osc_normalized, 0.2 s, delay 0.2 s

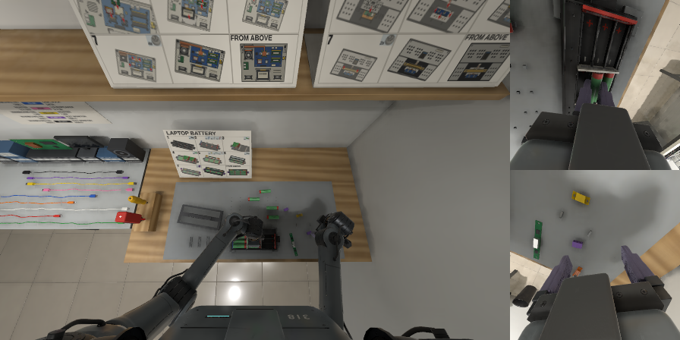R 259 -314 87, 0 0 -100, 71 -70 0, 94. L 195 5 34, -24 0 -97, -97 -1 24, 17. Base. Head 0 69. Camera 216 0 948, 36 0 -93, 0 -100 0

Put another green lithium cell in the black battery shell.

[0.000, 0.000, 0.000, 0.000, 0.000, 0.000, -1.00, 0.000, 0.000, 0.000, 0.000, 0.000, 0.000, 0.32, 0.000, 0.000, 0.000, 0.000, 0.000]
